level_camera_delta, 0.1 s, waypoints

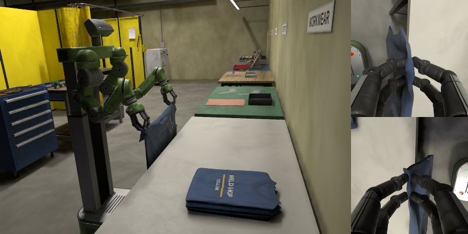R -197 457 1395, 36 93 -10, -89 38 24, 0, tips 19 -8 147, 18 9 148, -18 8 148, -18 -8 148. L -45 458 1959, 36 93 -10, 90 -38 -24, 1, tips 19 8 145, 18 -8 144, -18 -10 145, -18 8 144. Base. Camera 1448, -1 28 96, 100 5 0

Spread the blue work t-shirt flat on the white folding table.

R500528500501500501499t499526484i500461474m500462474r500538474 L500528501500500500499t499480489i500528483m500530482r500472483 B500500500
